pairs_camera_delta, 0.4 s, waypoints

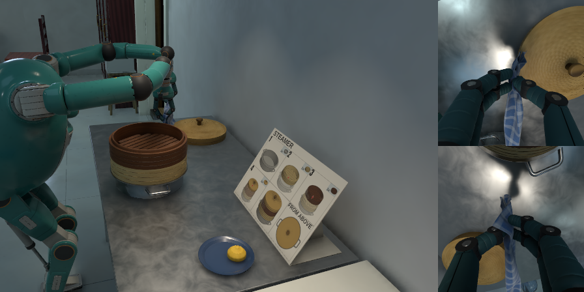R -248 -129 1618, -5 90 42, -100 -3 -6, 0, tips 0 -9 145, 12 4 146, -12 4 146. L -267 -241 1868, -6 90 43, 100 3 7, 0, tips 0 11 145, 12 -5 147, -12 -5 146. Base. Camera 764, 6 -91 -42

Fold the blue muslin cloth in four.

R: position x=-18 y=+12 z=+4 rotation rx=-0.2 ry=+0.5 rz=-1.0 thumb thumb_x=+0 thumb_y=+15 thumb_z=-8 index index_x=+0 index_y=-11 index_z=-5 middle middle_x=+0 middle_y=-10 middle_z=-5 | L: position x=-17 y=+11 z=+4 rotation rx=-0.2 ry=+0.5 rz=-1.0 thumb thumb_x=+0 thumb_y=-16 thumb_z=-7 index index_x=+0 index_y=+12 index_z=-6 middle middle_x=+0 middle_y=+12 middle_z=-5 | base forward=+0 left=+0 turn_left=+0.0
